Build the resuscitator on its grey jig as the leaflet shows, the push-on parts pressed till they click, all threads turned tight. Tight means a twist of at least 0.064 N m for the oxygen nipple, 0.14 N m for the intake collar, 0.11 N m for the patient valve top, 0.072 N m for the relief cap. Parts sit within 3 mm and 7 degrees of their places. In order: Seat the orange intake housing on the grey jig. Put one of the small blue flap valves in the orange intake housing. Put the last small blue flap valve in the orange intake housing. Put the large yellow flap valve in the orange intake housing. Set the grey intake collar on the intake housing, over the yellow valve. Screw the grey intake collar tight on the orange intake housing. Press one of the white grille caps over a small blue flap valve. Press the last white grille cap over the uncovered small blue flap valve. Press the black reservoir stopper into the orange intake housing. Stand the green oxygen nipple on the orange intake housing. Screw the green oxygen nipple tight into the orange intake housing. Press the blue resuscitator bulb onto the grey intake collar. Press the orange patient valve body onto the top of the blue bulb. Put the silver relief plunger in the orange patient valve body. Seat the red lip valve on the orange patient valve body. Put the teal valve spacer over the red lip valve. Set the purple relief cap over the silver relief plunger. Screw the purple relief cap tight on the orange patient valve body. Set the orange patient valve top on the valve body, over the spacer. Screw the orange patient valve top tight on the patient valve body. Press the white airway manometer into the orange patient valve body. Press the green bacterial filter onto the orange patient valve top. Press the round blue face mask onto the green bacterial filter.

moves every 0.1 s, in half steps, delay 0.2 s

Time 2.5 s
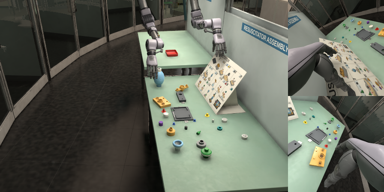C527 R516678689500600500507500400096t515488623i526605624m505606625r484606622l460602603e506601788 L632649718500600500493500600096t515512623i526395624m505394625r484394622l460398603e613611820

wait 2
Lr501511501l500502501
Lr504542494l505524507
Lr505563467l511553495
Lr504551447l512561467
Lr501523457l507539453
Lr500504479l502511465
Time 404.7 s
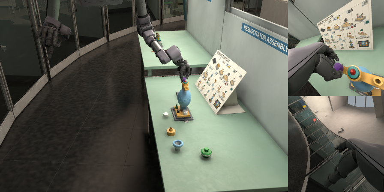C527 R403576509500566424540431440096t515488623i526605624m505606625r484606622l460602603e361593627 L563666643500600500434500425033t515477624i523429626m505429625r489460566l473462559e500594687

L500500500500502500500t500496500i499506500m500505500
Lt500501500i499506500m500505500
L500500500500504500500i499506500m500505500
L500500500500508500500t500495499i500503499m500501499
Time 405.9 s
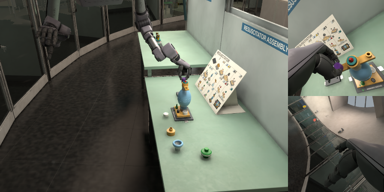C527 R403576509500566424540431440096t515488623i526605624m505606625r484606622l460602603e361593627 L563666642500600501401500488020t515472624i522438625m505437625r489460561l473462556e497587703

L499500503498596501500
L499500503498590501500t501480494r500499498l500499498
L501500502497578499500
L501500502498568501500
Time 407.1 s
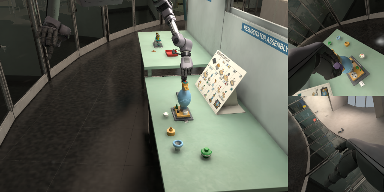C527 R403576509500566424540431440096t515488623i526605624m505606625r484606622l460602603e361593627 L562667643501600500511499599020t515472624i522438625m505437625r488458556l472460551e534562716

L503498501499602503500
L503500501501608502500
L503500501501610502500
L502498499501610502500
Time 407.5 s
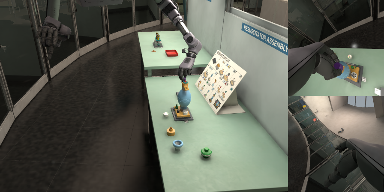C527 R403576509500565424540431440096t515488623i526605624m505606625r484606622l460602603e361593627 L562666643501600499572500570020t515472624i522438625m505437625r488458556l472460551e541567705

L502500499503606501500
L502500499503606501500
L502500499503610501500
L502500499502606499500
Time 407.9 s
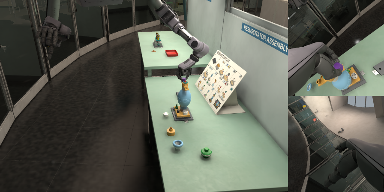C527 R403576509500565424540431440096t515488623i526605624m505606625r484606622l460602603e361593627 L562667643500600499600500496020t515472624i522438625m505437625r488458556l472460551e537579688

L501498497502588499500
L499498498504546500500
hold
hold
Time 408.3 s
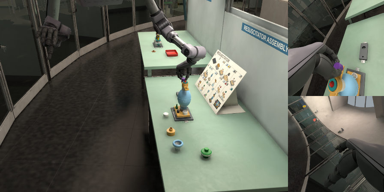C527 R403576509500565424540431440096t515488623i526605624m505606625r484606622l460602603e361593627 L563666643499600498569499428020t515472624i522438625m505437625r488458556l472460551e526589676

hold
Lt501489497i500506498m500505498r500499500
Lt500499500i500501500m500501500r500499500
L500500500500498500500t500501500i500499500m500499500r500501500
Lr500501500
L500500500500498500500t500500499i500499500m500499500
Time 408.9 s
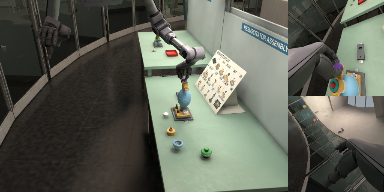C527 R403576509500566424540431440096t515488623i526605624m505606625r484606622l460602603e361593627 L563666643500600500566500424021t515473624i522437625m505437625r488457556l472460551e525590675

L500500500500494500500t500501500i500499500m500499500
L500500500500486500500t500504500i500496500m500495500
L500500500500474500500t500505500i501492500m500494500r500501504l500501503
L500500500500444500500t500503500i501494500r500501505l500501504
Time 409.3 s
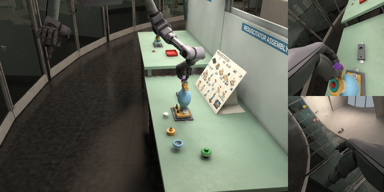C527 R403576509500566424540431440096t515488623i526605624m505606625r484606622l460602603e361593627 L562666643500600500568500426024t515475624i522435626m505435625r488458556l472460551e526590675

L500500500499412498500t501500500i500497500m500498500r500501507l500501504
L501498502497400499500t500499500r500501506l500501504
L498498501498396501500l500501504
L497498499498396501500
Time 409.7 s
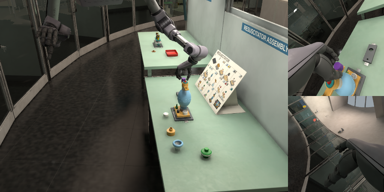C527 R403576509500566424540431440096t515488623i526605624m505606625r484606622l460602603e361593627 L563667643501600500592499460034t515478624i523429626m505429625r489460561l473461555e532585680

L499500498498396501500r500500501
L500500500498396501500
L500500500497394499500
L499500498497396499500
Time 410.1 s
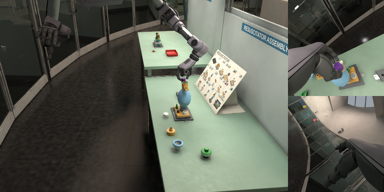C527 R403576509500566425540431440096t515488623i526605624m505606625r484606622l460602603e361593627 L562667643501600501593499536034t515478624i523429626m505429625r489460565l473462559e539574696

L499500498497398499500
L499500498497410499500
L500500500497426499500
L499500498499432498500
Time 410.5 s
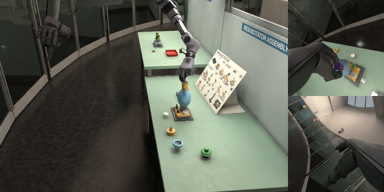C527 R403576509500566424540431440096t515488623i526605624m505606625r484606622l460602603e361593627 L562667643500600502539499592033t515478624i523429626m505429625r489460566l473462559e539563711

L499500498498434497500
L498498497498438497500
L499498498499440498500
L499500498499436498500
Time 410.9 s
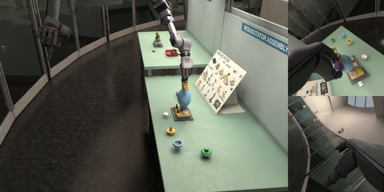C527 R403576509500566424540431440096t515488623i526605624m505606625r484606622l460602603e361593627 L563667643499600501486499599033t515478624i523429626m505429625r489460566l473462559e528565718

L499502498498436497500
L499502498499428498500
L501500497501416497500
L501500497501406497500
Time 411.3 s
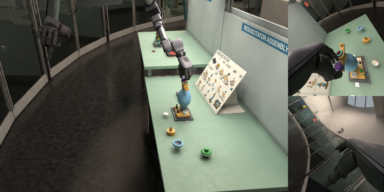C527 R403576509500566424540431440096t515488623i526605624m505606625r484606622l460602603e361593627 L563666643499600500443499582033t515478624i523429626m505429625r489460566l473462559e513572719

L501500497499400498500
L502498499499398498500
L500498500500398500500
L501500502502396499500
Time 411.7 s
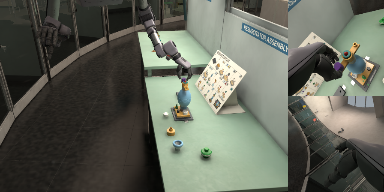C527 R403576509500565424540431440096t515488623i526605624m505606625r484606622l460602603e361593627 L563667643500600500403500526033t515478624i523429626m505429625r489460566l473462559e501581711

L501502502503394501500
L500502500501398502500
L500500500501396502500
L498500501501394502500
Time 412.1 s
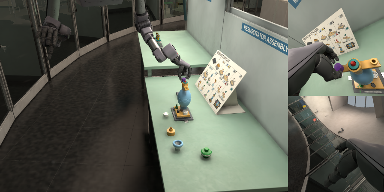C527 R403576509500565424540431440096t515488623i526605624m505606625r484606622l460602603e361593627 L563666643500600499413500450033t515478624i523429626m505429625r489460566l473462559e497591695

L498500501501396502500
L500498500502416503500
L499498498502456503500
hold
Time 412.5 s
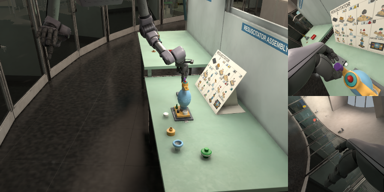C527 R403576509500565424540431440096t515488623i526605624m505606625r484606622l460602603e361593627 L563666643501600499474499403033t515478624i523429626m505429625r489460566l473462559e506595679

L498502501
hold
hold
Lt500499500i500502500m500501500
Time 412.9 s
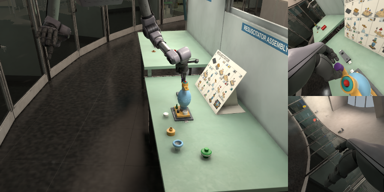C527 R403576509500566424540431440096t515488623i526605624m505606625r484606622l460602603e361593627 L563666643500600500493500400033t515478624i523429626m505429625r489460566l473462559e510595676

Lt500496500i499505500m500504500
L500502500500502500500i499506500
Lt500496500i499506500m500504500
L500500500500502500500t500496500i499506500m500504500
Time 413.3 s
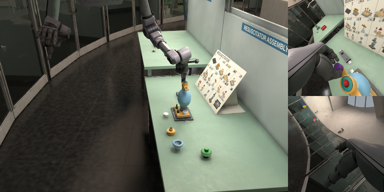C527 R403576509500566424540431440096t515488623i526605624m505606625r484606622l460602603e361593627 L563666643500600500493500400029t515476624i522432626m505432625r489460566l473462559e510595676

L500500500500504500500t500501500i499506500m500504500
L500500500500514500500i500501499m500504500
L500500500500528500500t501498500i500503499m500499500
L499502498500558500500t501486497i500506498m500503499r500500499
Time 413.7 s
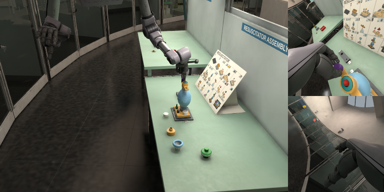C527 R403576509500566424540431440096t515488623i526605624m505606625r484606622l460602603e361593627 L563666643500600500489500401023t515475624i522438626m505436625r489460566l473462559e509595676

L499502498500588500500t502477494i499512497m500507497r500500497l500500497
L498500501500602500500t502472490i499515495m500512494
L498500501499608498500t502474491m500513495r500500497
L498500501499604498500t502474491i499515495m500513495r500500497l500500498
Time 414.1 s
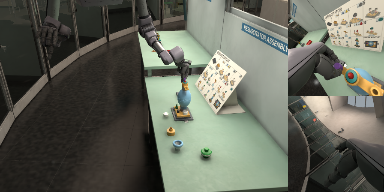C527 R403576509500565424540431440096t515488623i526605624m505606625r484606622l460602603e361593627 L563667642499600500442500419020t515472624i522439626m505436625r489460564l473462557e503595682

L499500503500606500500l500500498
L499500503500606500500r500500497l500500498
L499500503499608498500
L499500503498606501500t502473490i499513495r500499497l500499498
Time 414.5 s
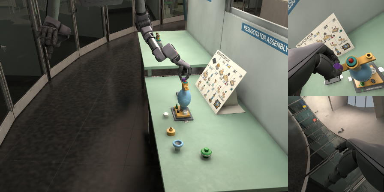C527 R403576509500566424540431440096t515488623i526605624m505606625r484606622l460602603e361593627 L563667642499600501401500485019t515472624i522440625m505437625r489460561l473462555e497589700

L500500504498604501500
L500500504498590501500
L500500504500576500500t501473490r500499499l500499498
L502500503500572500500
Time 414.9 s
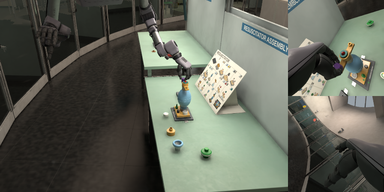C527 R403576509500566424540431440096t515488623i526605624m505606625r484606622l460602603e361593627 L562667642500600500419500559019t516472624i522440626m505437625r488459558l473461553e505578715

L503500505500566500500
L505500504500562500500i499514495r500499499
L505502504500560500500
L505500504501560502500
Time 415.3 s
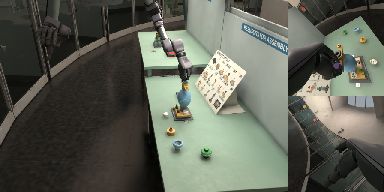C527 R403576509500566424540431440096t515488623i526605624m505606625r484606622l460602603e361593627 L562667642500600500460500592018t515472624i522439626m505437625r488458557l472460551e515571719

L504500502501564502500
L504502502501566502500
L506500501501576502500
L504498500501580502500
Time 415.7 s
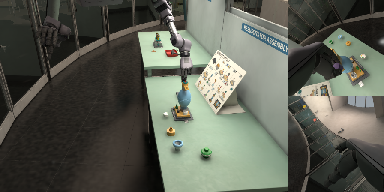C527 R403576509500566424540431440096t515488623i526605624m505606625r484606622l460602603e361593627 L562667643501600500505500600018t515471624i522439626m505437625r488458556l472460551e531564717

L504498500498554501500
hold
hold
hold
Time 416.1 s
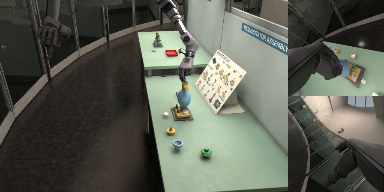C527 R403576509500566424540431440096t515488623i526605624m505606625r484606622l460602603e361593627 L562667643501600499548500588018t516471624i522439626m505437625r488458556l472460551e540563710

L504500500501532502500t500474491m500513494r500499500l500499500
L504500500500558500500
L503500498500542500500
L503500498
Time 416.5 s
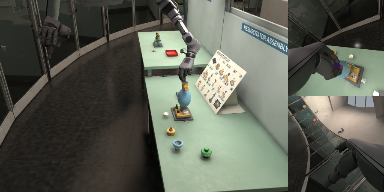C527 R403576509500566424540431440096t515488623i526605624m505606625r484606622l460602603e361593627 L562667643500600500562500579018t516471624i522439626m505437625r488457556l472460551e540564708

hold
Lt498474491
L503500498500506500500
L503500498500532500500
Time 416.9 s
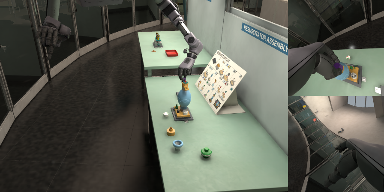C527 R403576509500566424540431440096t515488623i526605624m505606625r484606622l460602603e361593627 L562667643500600500570500571018t517471624i522439626m505437625r488457556l472459551e541567705

L503500498500554500500
L503500498500542500500t497474490
hold
hold
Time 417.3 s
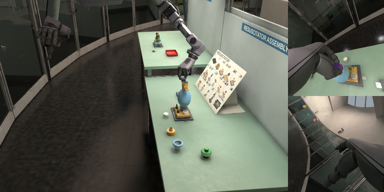C527 R403576509500566424540431440096t515488623i526605624m505606625r484606622l460602603e361593627 L562667643500600499586500552019t517472624i522439626m505437625r488457556l472459551e540570701

L502500499500532500500t495475490i499516494
L502500499500558500500
L502500499501544502500
L502500499
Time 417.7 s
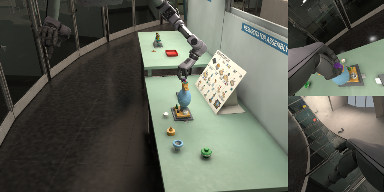C527 R403576509500566424540431440096t515488623i526605624m505606625r484606622l460602603e361593627 L562667643500600499594500535018t517471624i522438626m505437625r488457556l472459551e540572697

hold
hold
L502500499500532500500t494475491
L502500499500560500500
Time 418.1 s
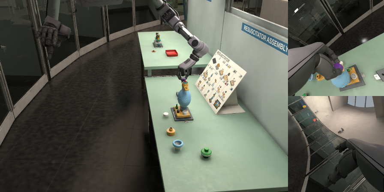C527 R403576509500566424540431440096t515488623i526605624m505606625r484606622l460602603e361593627 L562667643500600500597501523018t517471624i522438626m505437625r488457556l472459551e539575693

L501500494500544500500i499512496m500515494
hold
Lt493477492
hold
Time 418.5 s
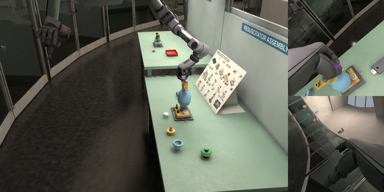C527 R403576510500566424540431440096t515488623i526605624m505606625r484606622l460602603e361593627 L562667644500600500600500496016t517469623i522441625m505436625r488457556l472459551e537579688

Lt494483494i500509497m500512495
Lt498494498i500503499m500504498
L501500490t501500500i500499500m500499500
Lt500501500i500499500
Lt499501500i500499500
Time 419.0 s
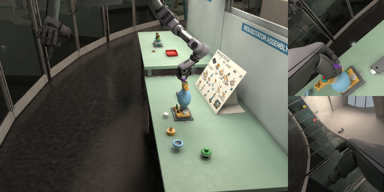C527 R403576510500566425540431440096t515488623i526605624m505606625r484606622l460602603e361593627 L562667644500600500600500495017t518470624i522441625m505435625r488457556l472459551e537580687

Lt498501500m500499500
Lt498503500i500498500m500498500
Lt498507500i501492499m500494499r500501503l500501502
Lt497511500i501487499m500493500r500502506l501502505
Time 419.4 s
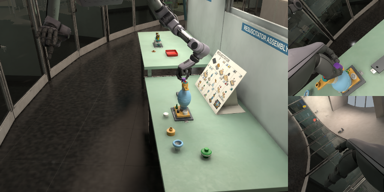C527 R403576509500566424540431440096t515488623i526605624m505606625r484606622l460602603e361593627 L562667643500600500600500495022t518472624i522437626m505433626r488457556l472459551e537580687

Lt497508500i501487499m500495500r500503507l501503505
Lt498503500i500495500r500502506l500502506
Lt500499500i500501500r500501504
Ll500500503
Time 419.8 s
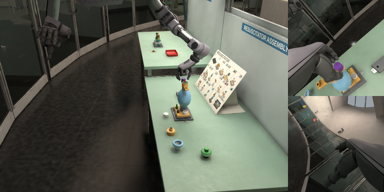C527 R403576509500566424540431440096t515488623i526605624m505606625r484606622l460602603e361593627 L562667643500600500600500495041t515482624i523424625m505427625r489459562l473462556e537580687

L500496500
L500490500r500500501
L501478502499498498500
L497468499499494498500
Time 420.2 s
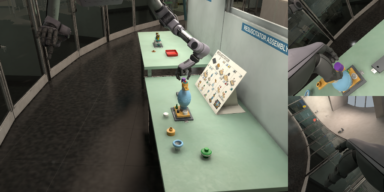C527 R403576509500566424540431440096t515488623i526605624m505606625r484606622l460602603e361593627 L562666643500600500600500495039t515480624i523426625m505426625r489460565l473462559e537580687

L483472492500484500500
L469484484501476502500
L456498479501468502500
L451510475500464500500
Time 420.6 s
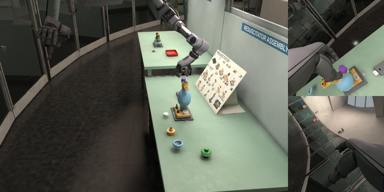C527 R403576509500566424540431440096t515488623i526605624m505606625r484606622l460602603e361593627 L560660642500600500600500503039t515480624i523426625m505426625r489460566l473462559e539576693

L447518472498464501500
L448522474498464501500
L448526474498462501500
L451530475499464498500
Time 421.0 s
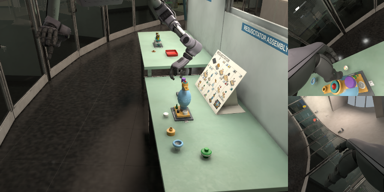C527 R403576509500566424540431440096t515488623i526605624m505606625r484606622l460602603e361593627 L549663636500600500596500530039t515480624i523426625m505426625r489460566l473462559e535576698

L454532477499466498500
L454536477498464501500
L457540480500462500500
L459542481500464500500
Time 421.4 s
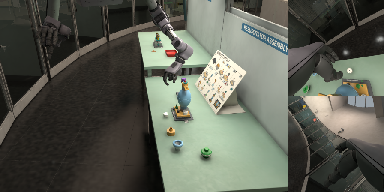C527 R403576509500565424540431440096t515488623i526605624m505606625r484606622l460602603e361593627 L538670631500600500584500555039t515480624i523426625m505426625r489460566l473462559e525581700

L462546481499464498500
L468550483499464498500
L470554486500464500500
L475554487500464500500
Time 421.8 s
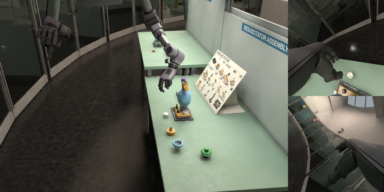C527 R403576509500565424540431440096t515488623i526605624m505606625r484606622l460602603e361593627 L530680626500600500565500576039t515480624i523426625m505426625r489460566l473462559e512586699

L479556490499464498500
L483558492499464498500
L488556493499466498500
L491554494500466500500
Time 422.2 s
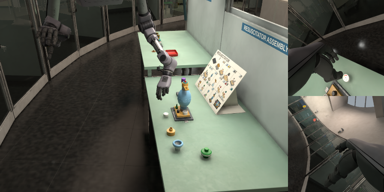C527 R403576509500565424540431440096t515488623i526605624m505606625r484606622l460602603e361593627 L525692624500600500542500591039t515480624i523426625m505426625r489460566l473462559e502591695

L493548497500470500500
L496542498500476500500
L500532500501482497500
L500524500501486497500
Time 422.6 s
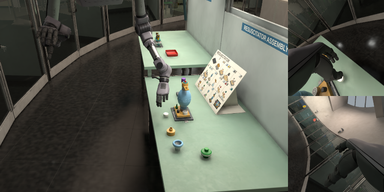C527 R403576509500565424540431440096t515488623i526605624m505606625r484606622l460602603e361593627 L523703623499600500519500598039t515480624i523426625m505426625r489460566l473462559e497594688

L498514501500492500500
L500504500
hold
hold
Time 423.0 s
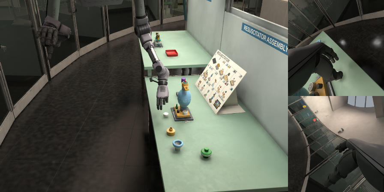C527 R403576509500565424540431440096t515488623i526605624m505606625r484606622l460602603e361593627 L523708623500600500510500599039t515480624i523426625m505426625r489460566l473462559e496595684

B501501499
B506505491
B515512475
B526519458
B535524445
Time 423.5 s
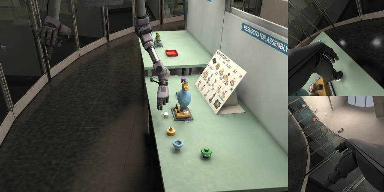C527 R402576509499566425539431439096t515488623i526605624m505606625r484606622l460602603e362593627 L524708621500600500512500599039t515480624i523426625m505426625r489460566l473462559e497595683

B540527437
B541528435
B539527438
B533523448
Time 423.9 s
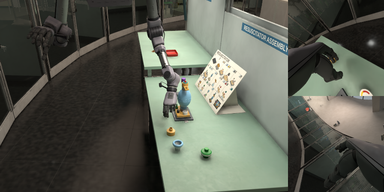C527 R395576507486566426528431434096t515488623i526605624m505606625r484606622l460602603e373593629 L534708595500600500529500596039t515480624i523426625m505426625r489460566l473462559e516595664

B524517461
B513510478
hold
hold
